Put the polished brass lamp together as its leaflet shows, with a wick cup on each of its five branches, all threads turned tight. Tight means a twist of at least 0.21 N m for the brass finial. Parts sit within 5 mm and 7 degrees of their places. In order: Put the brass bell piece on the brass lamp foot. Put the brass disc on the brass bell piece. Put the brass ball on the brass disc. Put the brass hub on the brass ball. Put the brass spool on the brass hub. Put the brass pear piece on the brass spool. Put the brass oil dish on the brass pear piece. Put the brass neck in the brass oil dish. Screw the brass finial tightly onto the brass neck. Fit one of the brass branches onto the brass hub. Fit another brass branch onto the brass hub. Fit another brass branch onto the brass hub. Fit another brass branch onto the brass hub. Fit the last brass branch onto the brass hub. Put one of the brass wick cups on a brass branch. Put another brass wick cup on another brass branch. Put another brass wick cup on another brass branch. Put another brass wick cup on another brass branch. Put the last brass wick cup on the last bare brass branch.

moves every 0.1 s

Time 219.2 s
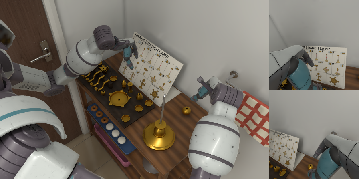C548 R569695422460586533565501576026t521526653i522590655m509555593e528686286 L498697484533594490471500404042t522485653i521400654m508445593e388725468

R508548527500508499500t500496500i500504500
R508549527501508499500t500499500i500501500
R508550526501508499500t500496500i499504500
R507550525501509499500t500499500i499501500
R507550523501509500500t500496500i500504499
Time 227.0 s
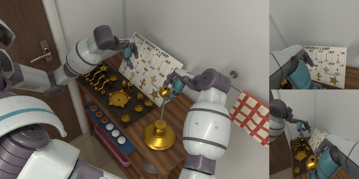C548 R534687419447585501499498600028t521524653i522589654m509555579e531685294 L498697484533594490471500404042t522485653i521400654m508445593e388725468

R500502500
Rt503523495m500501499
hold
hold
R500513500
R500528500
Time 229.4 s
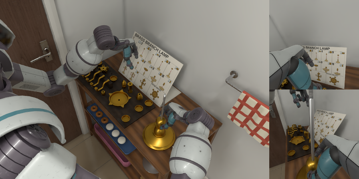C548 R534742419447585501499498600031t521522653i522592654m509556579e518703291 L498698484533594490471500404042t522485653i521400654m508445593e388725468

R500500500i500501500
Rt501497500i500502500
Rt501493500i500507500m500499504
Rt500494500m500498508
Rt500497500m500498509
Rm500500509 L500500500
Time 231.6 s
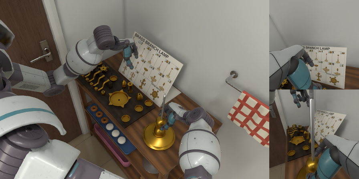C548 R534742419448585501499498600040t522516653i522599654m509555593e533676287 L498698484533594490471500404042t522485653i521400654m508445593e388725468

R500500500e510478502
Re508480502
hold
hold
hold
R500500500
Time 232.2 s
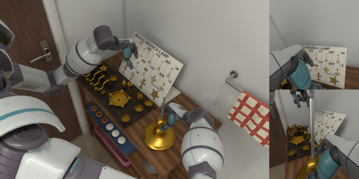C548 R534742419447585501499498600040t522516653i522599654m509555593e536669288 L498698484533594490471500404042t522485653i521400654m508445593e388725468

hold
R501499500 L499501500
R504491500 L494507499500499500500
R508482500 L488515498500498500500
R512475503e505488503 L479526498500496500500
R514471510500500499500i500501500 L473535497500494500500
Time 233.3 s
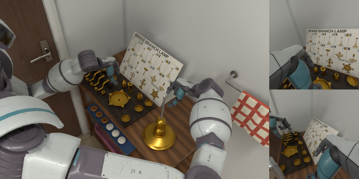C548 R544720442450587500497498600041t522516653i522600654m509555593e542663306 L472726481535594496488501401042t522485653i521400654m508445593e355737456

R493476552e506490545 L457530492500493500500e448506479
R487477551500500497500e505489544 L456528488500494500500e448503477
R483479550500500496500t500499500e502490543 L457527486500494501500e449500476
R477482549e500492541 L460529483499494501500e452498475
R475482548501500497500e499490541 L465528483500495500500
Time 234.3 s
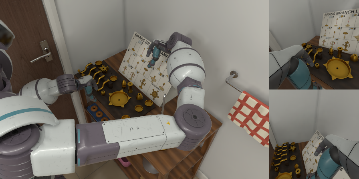C548 R517702493458591499495499600042t522515653i522601654m509555593e541654352 L443747471534594502502501400042t522485653i521400654m508445593e316736437

R459495540501500497500e490494538
R458499539e488496537
R457501538501500498500e486497538 L500500500
R457505537501499498500e484498537
R456510535501499498500t500499500i500501500e482500537
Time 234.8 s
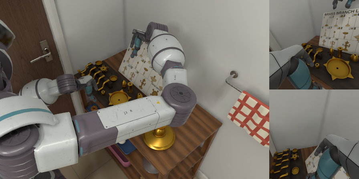C548 R495703513461592499493499600042t522515653i522601654m509555593e534651373 L443747471534594501502501400042t522485653i521400654m508445593e316737437

R456513534e480502536
R457516533501500498500
R458523532
R460527530t500499500i500501500
R462532528500500498500e473512531
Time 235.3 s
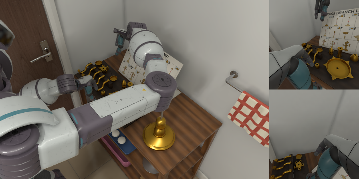C548 R472714530462593498493499600044t522514653i522602654m509555593e521656392 L443747471534594501502501400042t522485653i521400654m508445593e316737437

R465535527e472512530
R468539525e470517527
R470545523501500499500t500499500e469522524
R474547521e468524521
R478550518501501498500
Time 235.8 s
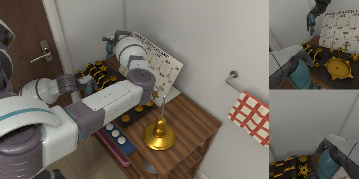C548 R456736542464593498492499600045t522513653i522602654m509555593e504665407 L443747471534594501502501400042t522485653i521400654m508445593e316737437

R482551515
R484551512
R489546507501500499500
R494535503e479516506
R498520501e489507503
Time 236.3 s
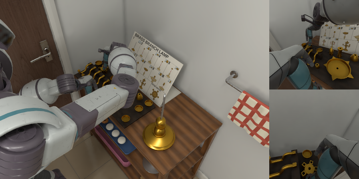C548 R449758547465594499492499600045t522513653i522602654m509555593e487678413 L443747471534594501502501400042t522485653i521400654m508445593e316737437

hold
hold
hold
hold
hold
R499507500
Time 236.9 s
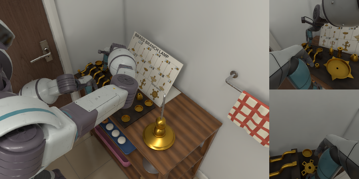C548 R449759547466594499492498600045t522513653i522602654m509555593e487679413 L443747471534594501502501400042t522485653i521400654m508445593e316736437

R498514500
R496519500
R497518501t500501500i500499500
R497515500
R498511500
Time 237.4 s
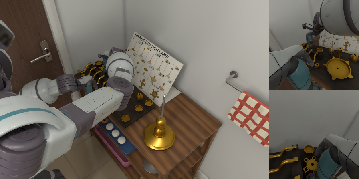C548 R448768547465594499492498600044t522514653i522602654m509555593e481683414 L443747471534594501502501400042t522485653i521400654m508445593e316736437

R499507500
hold
hold
Rt500502500i500498500
Rt500505500i500495500
Rt500505500i500495500
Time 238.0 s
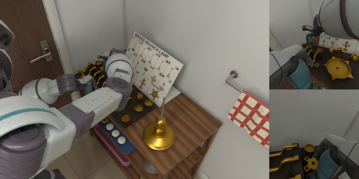C548 R447769547465594499492498600041t522516653i522600654m509555593e480684414 L443747471534594501502501400042t522485653i521400654m508445593e316736437

Rt500505500i500495500
Rt500504500i500496500
Rt500504500i500501500
hold
Rt500499500
Rt500507499i501491499m500499499
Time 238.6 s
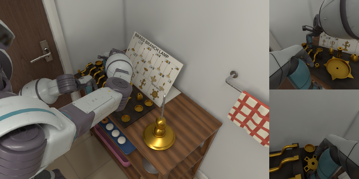C548 R447769547466594499492498600034t522521653i522597654m509555593e480684414 L443747471534594501502501400042t522485653i521400654m508445593e316736437

Rt501516498i502482498m500499496
Rt501523496i503476496
Rm500500496
R500499500t501523495i503477495m500500496
R500493500m500500496
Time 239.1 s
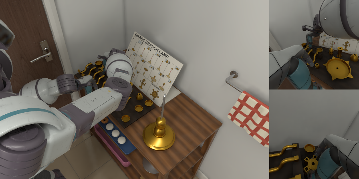C548 R447769547466594499492498600029t521524653i522593654m509554586e480684414 L443747471534594501502501400042t522485653i521400654m508445593e316736437

R500486500m500500496
R502477499
R504470496i503477496m500500496e523482496
R510460491e534476491
R517453485e540473485
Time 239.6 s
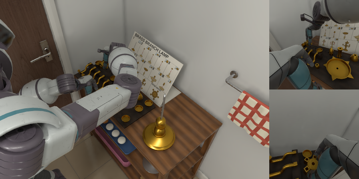C548 R450754545466594500493498600029t521524653i522594655m509554581e490677412 L443747471534594501502501400042t522485653i521400654m508445593e316736437

R522453479499500501500t503523495m500501498e543475479
R526454476e542476476
R528459472e541478472
R529459470e540478469
R529463467e537480467
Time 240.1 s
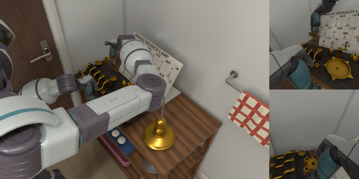C548 R464732531466594500493498600030t522524653i522594655m509555579e513664398 L443747471534594501502501400042t522485653i521400654m508445593e316736437

R530467464499500501500e535482464
R531468462e533483462
R531470461e531484460
R530474459499500501500e528486458
R529475458e526487456
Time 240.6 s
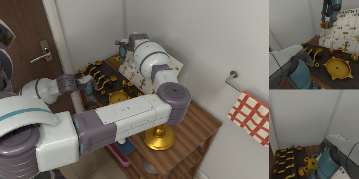C548 R480717510466594500494498600030t522524653i522594655m509555579e531655377 L443747471534594501502501400042t522485653i521400654m508445593e316737437

R529475457e524488455
R529478455e521489454
R529479455e519489453
R529478455e516489452
R528481454499500501500e514491452
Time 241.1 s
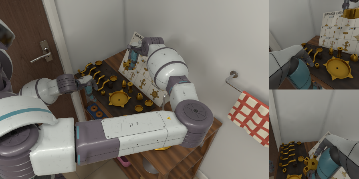C548 R495706486466594500494498600030t522524653i522594655m509555579e542649352 L443747471534594501502501400042t522485653i521400654m508445593e316736437

R528480454e512490451
R527481453e510491451
R527481453499500500500e507492451
R527481453e505492451
R527480453e502491451
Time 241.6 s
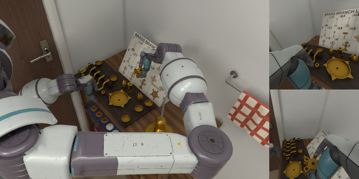C548 R510696462466594500495498600030t522524653i522594655m509555579e547644326 L443747471534594501502501400042t522485653i521400654m508445593e316736437

R527481453499500501500e500492451
R527480453e498491452
R527482453e496492453
R527481453e494492455
R527479454e492492455
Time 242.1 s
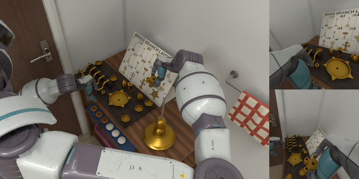C548 R524686437466594500495498600030t522524653i522594655m509555579e545640300 L443747471534594501502501400042t522485653i521400654m508445593e316736437

R526481455e491493458
R523484461e492494465
R518489469e493495473
R512497480
R508502489
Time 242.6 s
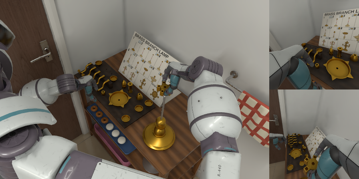C548 R533681420466594500495498600030t522524653i522594655m509555579e541637283 L443747471534594501502501400042t522485653i521400654m508445593e316736437

R503505496
hold
hold
hold
hold
R500501500500501500500
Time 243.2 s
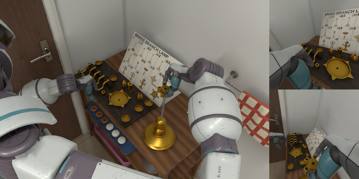C548 R534682420465594500495498600030t522524653i522594655m509555579e541637283 L443747471534594501502501400042t522485653i521400654m508445593e316737437

R501504500501501500500
R501505500501501501500
R500505500501501501500
R500504500
R500505500
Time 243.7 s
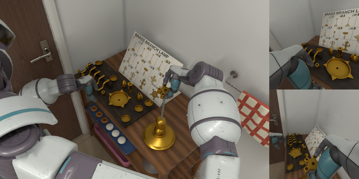C548 R534685420465594501496497600030t522524653i522594655m509555579e541639282 L443747471534594501502501400042t522485653i521400654m508445593e316737437

R500505500
R500505500
R500504500
R500502500
hold
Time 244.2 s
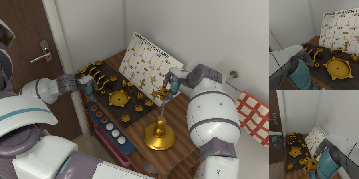C548 R534688420465594502496497600030t522524653i522594655m509555579e541640282 L443747471534594501502501400042t522485653i521400654m508445593e316737437

hold
R500509500
R500521500
R500534500
R500541500e499511501
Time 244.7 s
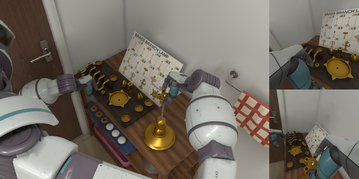C548 R534696420465594501496497600030t522524653i522593655m509555579e541643282 L443747471534594501502501400042t522485653i521400654m508445593e316737437

R500545500e499512502
R500546500e499515503
R500547500e499517504
R500545501e499516504
R500536500e499513503
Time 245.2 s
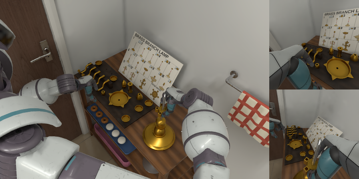C548 R534721420464593501496497600030t522524653i522593655m509555579e540651284 L443747471534594501502501400042t522485653i521400654m508445593e316737437

R500527500e499510503
R500518500e499507502
R500512500e499504501
R500507500
hold
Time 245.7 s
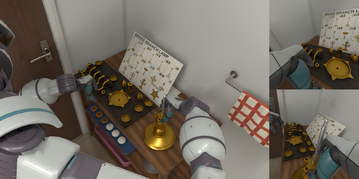C548 R534731420465593502496497600030t522524653i522593655m509555579e540655285 L443747471534594501502501400042t522485653i521400654m508445593e316736437

hold
R500501500t501512498i501488498 L508498505500499500500
Rt500499500i500499500 L518496512t500499500
Ri500501500 L527497518501498500500
L532499522501497500500t500498500i500502500e538507511
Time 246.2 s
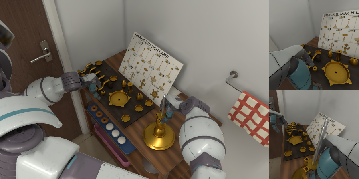C548 R534731420465594502496497600033t522522653i522595655m509555579e540655285 L449746475534594502503501400042t522484653i521400654m508445593e325739439

R500500500t500499500i500501500 L532499521501497500500t500497500i500503500e537506512
L528499519501498500500t500491500i501509500m500500497e533504510
Rt500495500i500504500m500500501 L526500517501498500500t500498500i500502500m500501500e530503508
Rt499493500i500506500m500499506 L526499518501498500500t500497500i500503500m500500501
Rt499495500m500498509 L527500518501498500500i500502500
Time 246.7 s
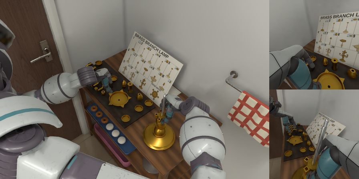C548 R534730420465594501496497600039t522517653i522599655m509555581e540655285 L465746486533594505508502400033t522479653i522405654m508446592e343741444

R500500500i500502500m500499509 L527502517501498500500t500492499i500509499m500500498
R502492500m500501507 L528502516501498500500t500499500i500501500m500500501e529500507
R505484499 L528502515501498500500t500497500i500502500m500500501e529498507
R509479497500501500500m500501503 L530504516501498500500t500501500e529498506
R513479492500502500500 L531506515501498499500t500492499i501508499m500500498e529497505
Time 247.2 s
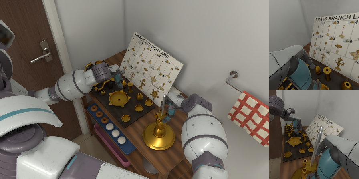C548 R536725420465594502497497600043t521515653i522601655m509555592e540652284 L480748495532594507512503401027t522475653i522410654m509446593e359741448

R522482482500504500500 L527508513501498499500t500499500i500501500m500499500
R531484473500506500500 L520507510t500498500i500502500m500499500
R535485468499508500500 L510505505501499500500t500491499i501509499m500500498
R536484467499508500500e491487475 Lt500501500i500499500m500500501
R537484467499509500500e491486476 Lt500494499i500505499m500500499
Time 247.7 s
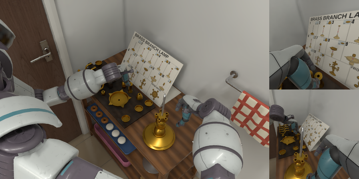C548 R552716406465594505508498600043t521515653i522601655m509555593e536647272 L489751500532594509514504401016t522467652i523417654m509446591e367740448

R537483468499509500500e491488478 Lt500505501i499494501m500500502
R536485468499509501500e491489479
R537483468499509500500
R538483468499508500500
R537483468499508500500
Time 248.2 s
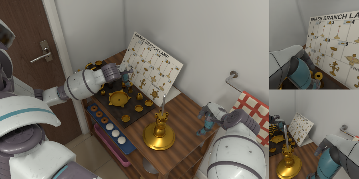C548 R572707389466594510525499597043t521515653i522601655m509555593e531641261 L488751500533594509514505401023t522472653i522412655m509446593e367740448

R537485468499507500500
R537486468499507500500
R536486470499507500500
R533488471499506500500
R527490477500504500500
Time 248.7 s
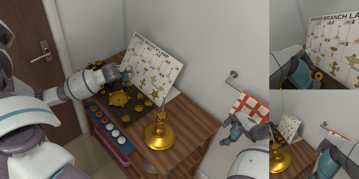C548 R591700373467594513537500593043t521515653i522601655m509555593e529639256 L488751500533594509514505401023t522472653i522412655m509446593e367740448

R518494484500502500500e500495499
R509497492
hold
R500500500
hold
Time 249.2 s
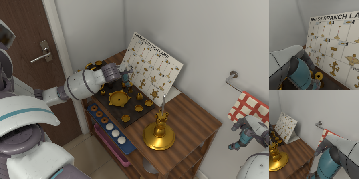C548 R596698369467594514539500592043t521515653i522601655m509555593e528638256 L488751500533594509514505401023t522472653i522412655m509446593e367740449

L501501500
L502507500
L503513500
L504517500
L505517501
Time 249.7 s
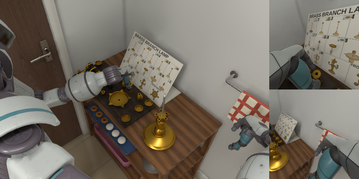C548 R596698369467594513539500592043t521515653i522601655m509555593e529638256 L490757500533594509514504401023t522472653i522412655m509446593e367741447

L504516501e499500499
L502513501
L501507501
hold
hold
hold
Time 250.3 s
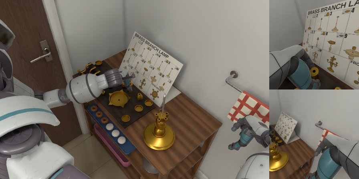C548 R596698369467594513539500592043t521515653i522601655m509555593e528638256 L491761500533594509514505401023t522472653i522412655m509446593e367741447

Lt500496500i500503500
L500500500t500495500i501504500
Lt500495500i501505500
Lt500496500i501504500
Lt500497500i500504500
Lt500497500i500504500
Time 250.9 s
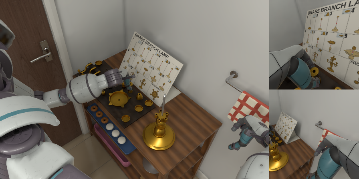C548 R596698369467594513539500592043t521515653i522601655m509555593e528638256 L491761500533594509514505401014t522466653i523418655m509446593e367741447

Lt499497500i500504500
Lt499497500i500504500
Lt500496500i501504500
Lt500496500i500499500
Lt500497499i500504499
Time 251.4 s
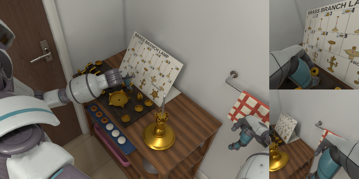C548 R596698369467594513539500592043t521515653i522601655m509555593e528638256 L491761500533594509514505401008t521462653i524421655m509446593e367741447

Lt501489496i502513496m500500497
Lt502481494i503522493m500501496
Lt503479493i504522492m500501496
L500495500m500500496
L500489500t503479493m500500496
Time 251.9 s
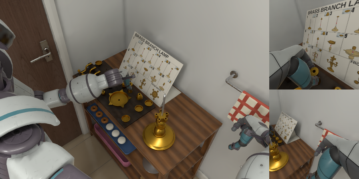C548 R596698369467594513539500592043t521515653i522601655m509555593e528638256 L491761500533594509514505401004t521460652i524425654m509446588e367741447

L502483496500501500500i503520493m500500496
L505479490500504500500m500500496
L510474482500507500500e507497505
L515468474500509500500t505480494m500500496e512496507
L519463468499512500500e517495506
